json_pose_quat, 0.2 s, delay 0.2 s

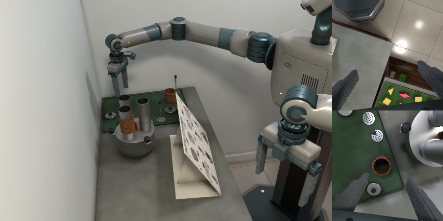R 533 -714 235, 0 1 -100, 82 57 1, 81. L 547 250 399, 0 0 -100, 0 100 0, 128. Base. Camera 1088 548 1050, -44 -69 -58, -82 57 -5
{"right": {"position": [0.533, -0.714, 0.235], "rotation": [0.000, 0.462, 0.887, 0.003], "gripper": 0.081}, "left": {"position": [0.547, 0.250, 0.399], "rotation": [0.001, 0.000, -1.000, 0.000], "gripper": 0.128}, "base": [0.000, 0.000, 0.000]}

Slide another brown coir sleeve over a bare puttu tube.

{"right": {"position": [0.520, -0.728, 0.127], "rotation": [0.001, 0.463, 0.887, 0.002]}, "left": {"position": [0.548, 0.250, 0.399], "rotation": [0.001, 0.000, -1.000, -0.001]}}
